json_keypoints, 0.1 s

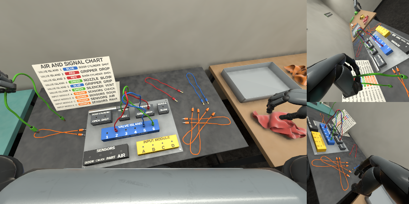R 331 -470 310, 0 0 -100, 76 65 0, 24, tips 17 26 124, 25 67 125, 6 67 125, -14 68 121. L 389 520 373, 26 11 -96, -38 92 0, 0, tips 18 -37 108, 24 -53 109, 6 -45 63, -14 -43 57. Base. Head 0 57. Camera 120 0 715, 54 0 -84, 0 -100 0
{"right": {"points": [331.1, -468.9, 430.0, 314.5, -483.9, 310.0, 348.4, -455.1, 309.9], "thumb": [16.6, 26.2, 123.5], "index": [25.3, 66.9, 124.8], "middle": [5.6, 67.4, 124.9], "ring": [-14.5, 67.9, 120.8]}, "left": {"points": [358.5, 506.5, 488.1, 385.5, 529.0, 373.0, 393.1, 510.5, 372.9], "thumb": [17.7, -36.6, 108.4], "index": [24.4, -52.9, 109.4], "middle": [5.6, -45.4, 63.2], "ring": [-13.6, -43.0, 56.6]}, "base": [0.0, 0.0, 0.000], "head": [-0.001, 0.999]}

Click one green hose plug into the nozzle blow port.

{"right": {"points": [331.1, -468.8, 430.3, 314.5, -483.8, 310.3, 348.5, -454.9, 310.3], "thumb": [16.6, 26.1, 123.5], "index": [25.4, 66.9, 124.9], "ring": [-14.9, 68.6, 120.8]}, "left": {"points": [355.6, 505.1, 536.4, 381.3, 532.2, 421.9, 391.4, 514.6, 421.9], "thumb": [18.1, -44.4, 105.0], "index": [24.0, -46.5, 106.0], "middle": [5.6, -45.5, 63.1], "ring": [-13.4, -42.4, 56.2]}, "base": [0.1, 0.0, 0.000]}
